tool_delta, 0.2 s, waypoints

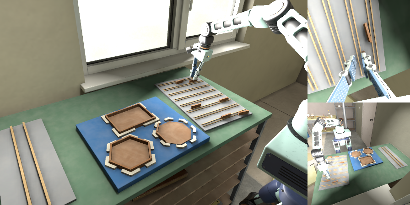R 255 548 1131, -11 98 16, -52 -19 83, 17. Base. Camera 620, 2 55 83, 100 -4 0

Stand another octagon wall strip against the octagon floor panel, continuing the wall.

R478513509498498506500 B500500500
